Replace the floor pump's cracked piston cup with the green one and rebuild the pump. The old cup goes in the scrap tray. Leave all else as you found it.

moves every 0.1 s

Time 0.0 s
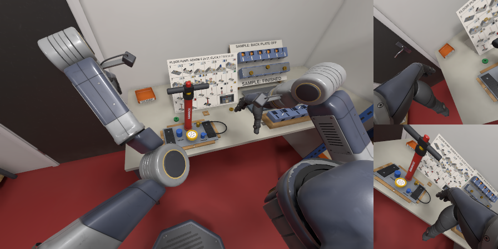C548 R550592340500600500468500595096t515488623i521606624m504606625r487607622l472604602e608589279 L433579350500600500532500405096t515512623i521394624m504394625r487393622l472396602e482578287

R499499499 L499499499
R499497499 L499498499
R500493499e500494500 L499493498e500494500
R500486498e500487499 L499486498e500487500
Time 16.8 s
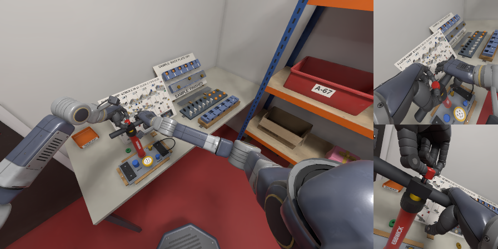C548 R436636371455587523447454572073t515503625i521591626m504591625r488591622l473592608e547612314 L430614355533594506519500402007t517469607i518438609m506457565r490459558l479459553e381589260

hold
hold
Lm500499499r499498499
hold
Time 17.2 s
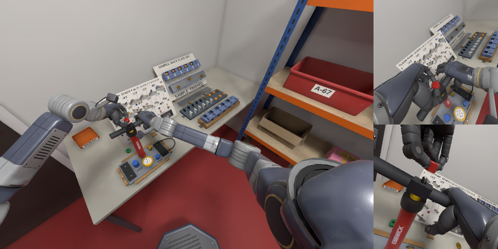C548 R436636371455587523447454572073t515503625i521591626m504591625r488591622l473592608e546612314 L430612355533594506519500402007t517469607i518438609m506455563r490458556l478459551e381589260

hold
hold
hold
L500500501
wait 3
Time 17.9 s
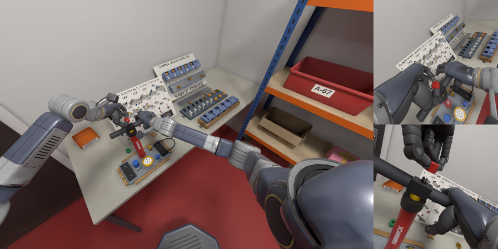C548 R436636371455587523447454572073t515503625i521591626m504591625r488591622l473592608e546612314 L430612355533594506518500402008t517469607i518438609m506455563r490457556l478459551e381589260

R500505498 L488498497t503482490i504520487
R501499498 L475496495t502485492i503516489
R505490496 L463496495t502488493i503514491
R511479493 L455497496t501490494i501513492e491498484
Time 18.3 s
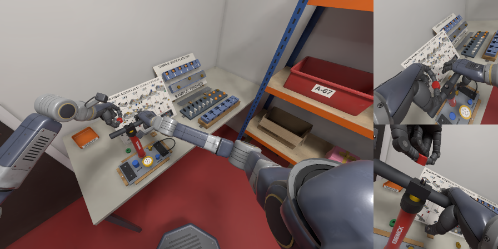C548 R437635370456587522447455572073t515503625i521591626m504591625r488591622l473592608e548612313 L420611353533594506519500402007t517469607i521439608m506455563r490457556l478459551e379589255

R518465490e518492505 L452500497t501491496i499511494e492498486
R521457488e519486508 L453505498t502492496i500510494e496501488
R514458490499499497500 L459518496500499500500i502510495e499508487
R504464495496499492500 L467530492500498500500t501493496e501515485
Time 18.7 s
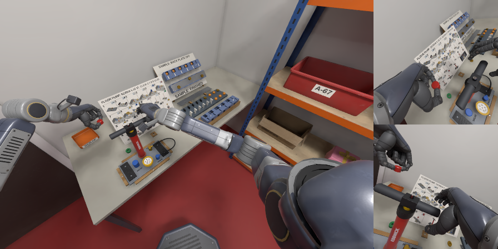C548 R444618366456587522447455572073t515503625i521591626m504591625r488591622l473592608e554607317 L400614353534594506519500402008t518469607i518438608m506455563r490457556l478459551e376590249

R491472502494499488500 L479540488i502509496e504522482
R483480509493498485500 L490545485500499500500t501494497e507525481
R485483513493498484500 L497547485500499500500t500494497e510526482
R491485515493498484500 L500548488500498501500e512525485
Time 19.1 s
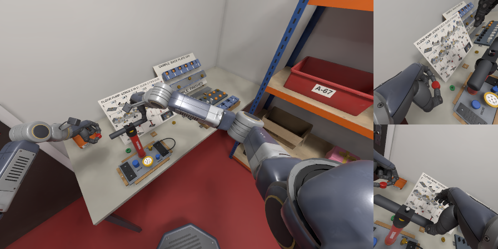C548 R440609369476596512438475574073t515503625i521591626m504591625r488591622l473592608e544588329 L394633347534594507521500402008t518469607i518438608m506455563r490457556l478459551e380600240

R495487514493498484500 L502549493e513522491
R496488509493499485500 L503549499500499500500e514519498
R491493492495499489500 L502547508e514515508
R486499475497499493500 L503546515500499500500e513510517
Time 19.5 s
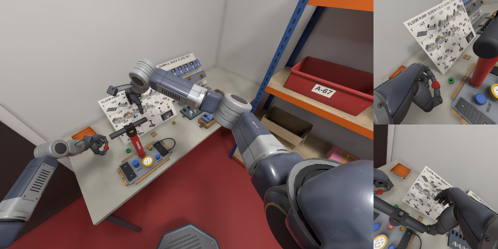C548 R437605371497600501433497574073t515503625i521591626m504591625r488591622l473592608e530575331 L394655347534594507522499403008t518469607i518438608m506455563r490457556l478459551e385609239

R486504465 L503546517e514508521
R487505463500500499500 L502545515501499501500e515508522
R491505469 L502542510501499501500e515508518
R494503479 L502537504e513507515
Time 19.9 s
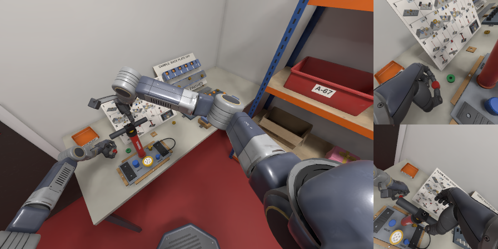C548 R431607357500600500433500574073t515503625i521591626m504591625r488591622l473592608e525575330 L395675353534594508523500403008t518469607i518438608m506455563r490457556l478459551e391613247

R498502489 L501528501
R500500496 L501520500
L501514500
L502509499
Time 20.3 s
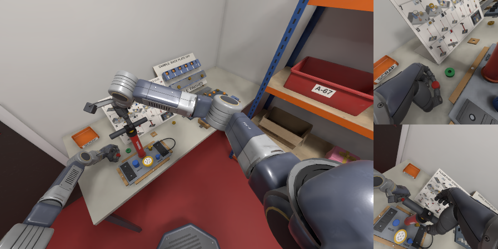C548 R430607354500600500433500574073t515503625i521591626m504591625r488591622l473592608e524575330 L395685354533594508523500403008t518469607i519438608m506455563r490457556l478459551e395615251

L501504499
hold
hold
hold
R501500499t500499500i500501500
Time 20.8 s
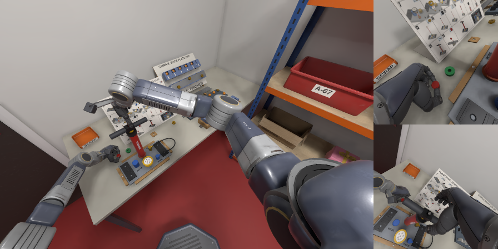C548 R430607354500600500433500574073t515503625i521591626m504591625r488591622l473592608e524575330 L394687354533594508524500403008t518469606i519438608m506455563r490457556l478459551e396615251

Rt500496500i501505500m500503500r500493499l500499501
Rt500491499i502507500m501508500r500474491l501483503
Rt500487499i502509500m502512500r501455470l505455492
Rt500488498i502510499m502512500r502458451l507448466
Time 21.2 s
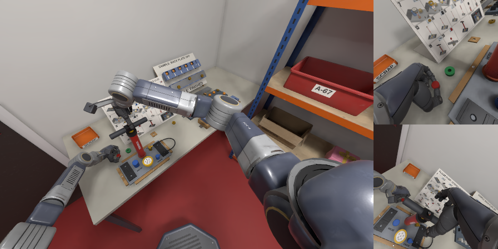C548 R430607354500600500433500574093t515492624i523600626m505600626r489554603l476559609e524575330 L394687354533594508524500403008t518469606i519438608m506455563r490457556l478459551e396615251

Rt500493499i501508499m501508500r502476458l505466450
Rr501493477l500492460
Rr501499491l499503483
Rr500500495l500501497
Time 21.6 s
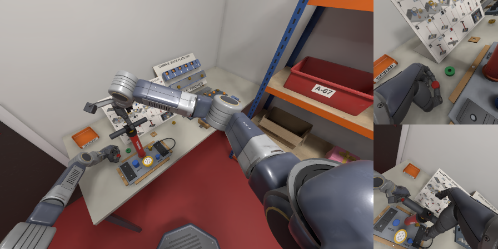C548 R430607354500600500433500574096t515488623i524604625m506606626r490540568l478539562e524575330 L394687354533594508524500403008t518469606i519438608m506455563r490457556l478459551e396615251

R501505499500501500500t500508502i500491501m500492500l501500498 Lt500497499i500504498
R501514499500502500500t500512502i500488501m500489500 Lt499500500i500501500
R501520499500502500500t500511501i500489500m500489500 Lt500502500i500499500
R501520499500502500500t500511500i500491500m500489500 L502499500t500503500i500497500
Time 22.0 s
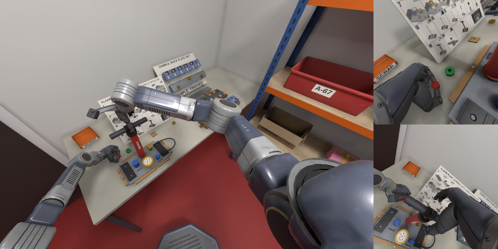C548 R430614354501600500434500576079t515499625i523592626m506595626r490540566l479539560e524578329 L394687354533594508524500403010t518470607i518437608m506455563r490457556l478459551e396615251

R502517499t500509500i500490500m500488500 L502498500t500505501i500496500
R502514499500501501500t500510500i500489500m500488500 L501497499t499508500i499491500m500501503r500501502l500501501
R502509499t500510500i500490500m500489500 L501491499m500501506r501503503l500501504
Rt500509500i500496500m500495500 L501481499i499495499r500502506l500501503
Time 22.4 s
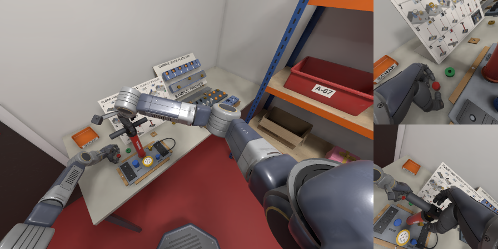C548 R430619354500600500435500576054t515511625i523580626m506580626r490540566l479539560e525582328 L395685354533594508524500403021t517478607i517429608m506456567r490459558l478460553e395615250

R501500499t500498500m500499500 L501469497m500500506r500501504l501501505
Rt500506499i500495499m500495499r500500499l500501498 L500460494m500500506r500500503
Rt500501500i500498500m500498500r500501500l500500499 L499455489500499500500r500500502l500500503e483490484
Rt500504500i500499500 L498455482500498500500r500500502l500500502
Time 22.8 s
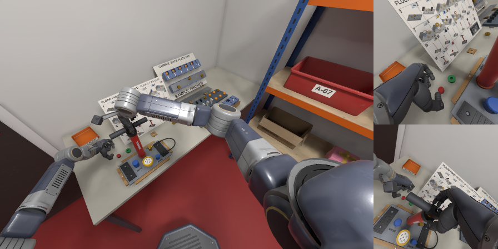C548 R430619354500600500435500576047t515515625i523576625m506577625r490540565l479539559e525582328 L394667351533594509525501403022t517479606i517428607m506456573r490460562l478460557e390612244

Rt500501500r500500501 L497456477499497499500m500500501r500500502l500500502
L497457476499497499500r500500502
L497458475500498500500r500500502e490493479
L497458475500498500500r500500502l501501501e489491479
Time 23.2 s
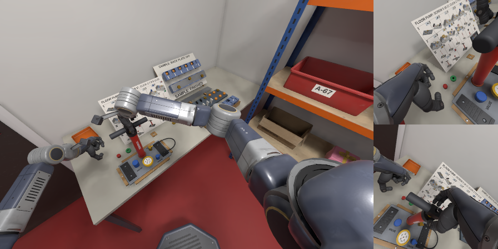C548 R430619354500600500435500576046t515516624i523577626m506578626r490540566l479539559e525582329 L392649340532594511529501404022t517479606i517428607m506456574r490460565l478460559e385610233

L497458475499498500500e490490482
L496458475499498499500e491489483
L497460476500498499500e492489485
L497464479500498500500e492489488
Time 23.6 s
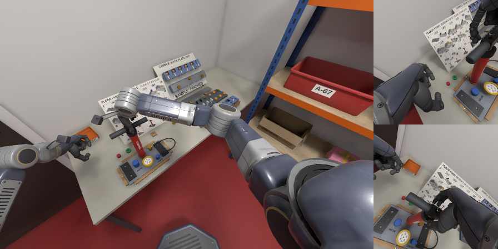C548 R430619354500600500435500576046t515516624i523577626m506578626r490540566l479539559e525582329 L390631330532594512533501406022t517479606i517428607m506456574r490460566l479461560e381606224

L498471483499498500500e493490492
L499479487e495492495
L500487493e497495497
L501494497500500499500
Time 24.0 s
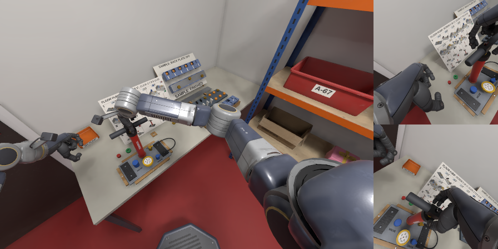C548 R430619354500600500435500576046t515516624i523577626m506578626r490540566l479539559e525582329 L389624325532594512535500406022t517479606i517428607m506456574r490460566l479461560e379603221

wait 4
L502499499
hold
L502499499
hold
hold
Rt500504500i500495500m500495500 Lt500499500
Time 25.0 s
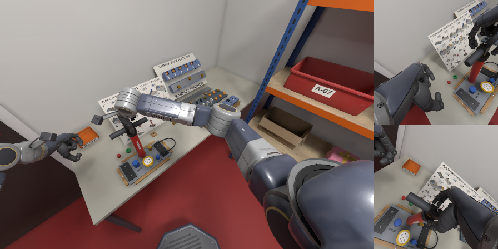C548 R430619354500600500435500576046t515516624i523577626m506578626r490540566l479539559e525582329 L389623325533594512535500406022t517479606i517428607m506456574r490460566l479461560e379603221

Rt500505500 Lt500497499i500503499r500500499l500500499
Rt500505500i500494500m500494500 Lt500499500i499500500r500500501l500499500
Rt500505500i500494500m500494500 Lt500497499i500502499r500500499l500500499
Rt500504500i500494500m500494500 Lt500500501i500499501r500500501l500500501
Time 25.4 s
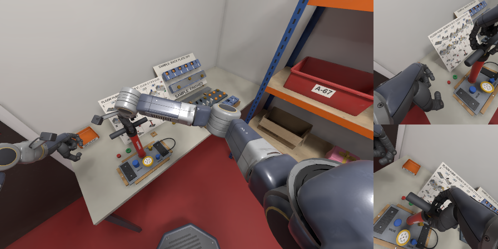C548 R430619354500600500435500576035t515521625i523571626m506571626r490540566l479539559e525582329 L389623325533594512535500406020t517477606i517429607m506456574r490460566l479461560e379603221

Rt500504500i500494500m500494500 Ll500501500
Rt500504500i500494500m500494500 Ll500500501
Rt500505500i500494500m501494500 Lt500501500
Rt500505500i500494500m501494500
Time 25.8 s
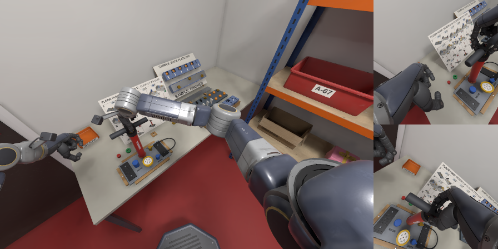C548 R430619354500600500436500576024t515526625i524564626m506564626r490540566l479539559e525582329 L389623325533594512535500406020t517477607i517429608m506456574r490460566l479461560e379603220

Rt500506499i500496499m500497499 Ll500500499
Rt501517495i499491497m499492496r500500498l500501498
Rt503529489i498486494m499487493r500500497l501500497
R502498499t503531488i497484494m499485493
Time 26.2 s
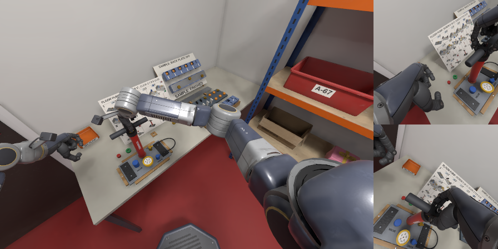C548 R430620354500600500436500576021t515527624i524563626m506563626r490540564l479539558e525582329 L389623325533594512535500406020t517477607i517429608m506456574r490460566l478461559e379603220

R502487499t503532488i497483494m499484493r500500497l501501497
R501473500t503531488r500500497l501501497
R503460500e496476505
R508454501r500500497l500500498 L503498500
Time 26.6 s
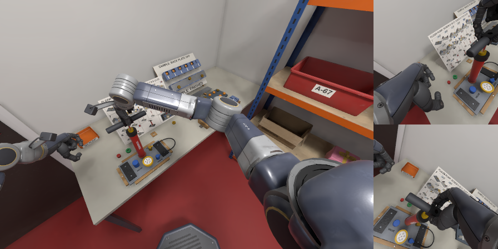C548 R430606354500600500435500576020t515528624i524563626m506563625r490540561l479540554e524577330 L389623325533594512535499406020t517477607i517429608m506456574r490460566l478461559e380603220

R524466505 L509497506
R540485511500499500500r500501497l500500498 L516496514
R548501514 L526494522
R549512514499499500500e543514500 L532493528e496492532
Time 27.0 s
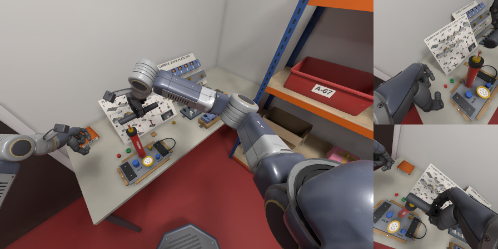C548 R444601359500600501435499576020t515528624i524563626m506563625r490541558l479540552e537576332 L396622331533594511535499406020t517477607i517429608m506456574r490460566l478461559e379602227

R545522512499498500500r500501498l500501499e542517496 L533492530e497490535
R541528510500498500500e538521492 L533493529e501491537
R536534509500498499500e534525488 L535495527501500501500e504493537
R533539508r499502499l500501499e530526486 L536499525e507495535
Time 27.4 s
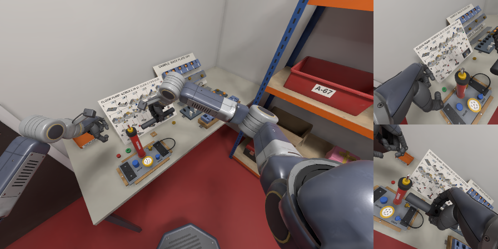C548 R464615364500600500433500574020t515528624i524563626m506563625r490541556l479541551e554585329 L412619346532594512534500406020t517477607i517429608m506456574r490460566l478461559e378598243

R531541508500499500500e527525484 L533503520e509498529
R531540508500499500500e526524482 L530507515e510501522
R530540507500498500500e523523481 L523508509
R530540507e521521480 L516506504
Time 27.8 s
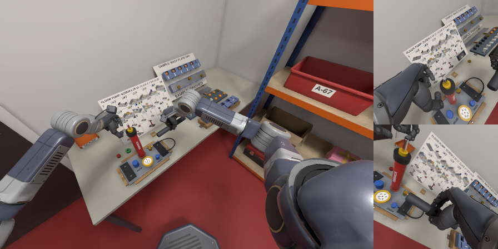C548 R475632367500600500431500573020t515528624i524563626m506563625r490543556l478542550e565596321 L422622351532594512535500406020t517477607i517429608m506456574r490460566l478461559e382598252

R530540508500499500500e519519480 L508502501
R530541508500498500500e517518480 L502500500
R530541508e514517480
R529541507501499500500e511515481
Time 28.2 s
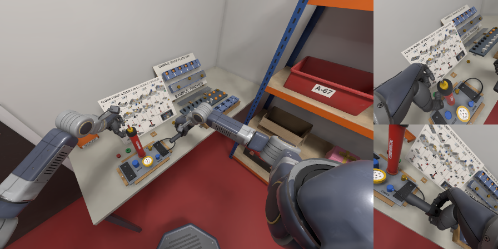C548 R490652372500600500429500571020t515528624i524563626m506563625r490543556l478542550e573604311 L424623352532594512535500406020t517477607i517429608m506456574r490460566l478461559e382598254

R526543506501499500500e507514483
R521545505500499500500e502514486
R513543503e496513490
R507540501e493511493
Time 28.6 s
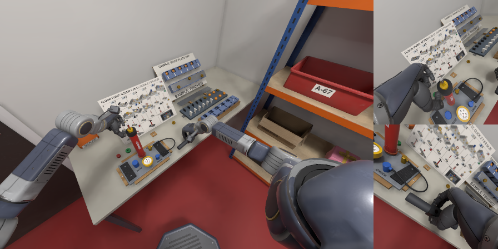C548 R498672374500600500429500570020t515528624i524563626m506563625r490543556l478542550e575610305 L424623352532594512535500406020t517477607i517429608m506456574r490460566l478461559e382598254

R503531499
R501521499
R500514499
R500510499
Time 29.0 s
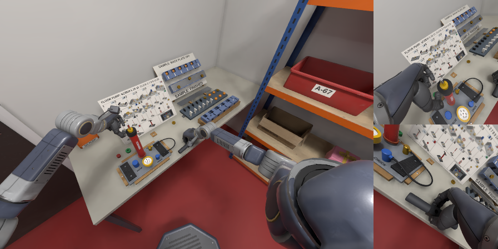C548 R498681374500600500429500570020t515528624i524563626m506563625r490543556l478542550e572613303 L424623352532594512535500406020t517477607i517429608m506456574r490460566l478461559e382598254

hold
R500500499
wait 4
L500499498
R499500499 L499499498
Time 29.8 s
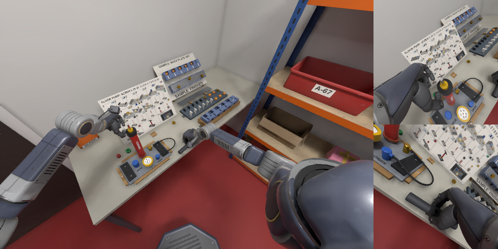C548 R498682374500600500429500570020t515528624i524563626m506563625r490543556l478542550e572614303 L424623352532594512535500406020t517477607i517429608m506456574r490460566l478461559e382598254

hold
L500500499
hold
Rt503524492i498487496m500488495 L501500500
R500499499t501508498i499495499m500496499 L506502501
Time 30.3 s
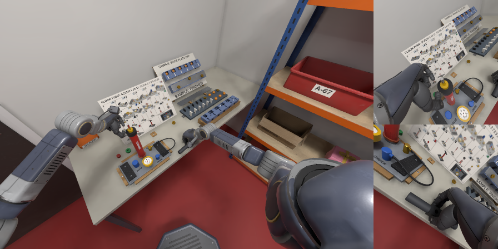C548 R498682374500600500429500570020t515528624i524563626m506563625r490543556l478542550e571614303 L424623352532594512535500406020t517477607i517429608m506456574r490460566l478461559e382598254

Rt500499500i500501500m500501500 L512504503
R501498499t500498500i500502500m500502500 L513506503
R501496499t500497500i500503500m500503500 L509506502500499500500
R500486499t500497500i500504500m500504500 L506506501
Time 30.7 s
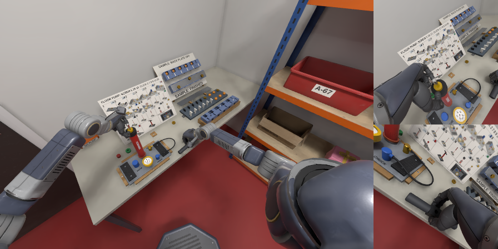C548 R498682374500600500429500570026t515525625i524565626m506565626r490543556l478542550e572614303 L429625354532594512535500406020t517477607i517429608m506456574r490460566l478461559e384599256

R499475499t500490499i500512499m500511499r500498504l500499504 L504506500
R498463499t500488500i500515500m500515500r500499504l500499503e508488507 L502504499
R496454499r500498507l501498506e508484511
R490452499500503500500i500506500m500507500r500500504l500499503e503484514 L501501499
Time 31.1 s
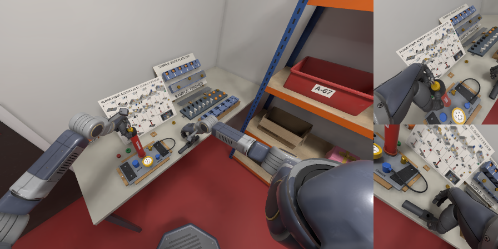C548 R497667374500600500429500570051t515514624i524579626m506579626r490541560l478540554e575609306 L430627354532594512535500406020t517477606i517429608m506456574r490460566l478461559e385600256

R485453499500505500500r500500504
R482453498500505500500r500500502l500500502
R482453499500506500500r500500502
R482453499500506500500r500500502e490479522
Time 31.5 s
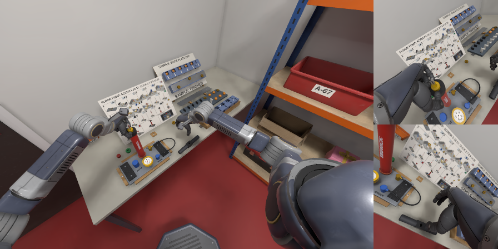C548 R490646374500600500435500576055t515512625i524581626m506582625r490541564l478540558e573603312 L430627355532594512535500406020t516477606i517429608m506456574r490460566l478461559e385600256

R482453499500505500500l501500502 Li500501500
R483453499500505500500r500499501
R482453499500505500500
R482453499500505500500e482472521
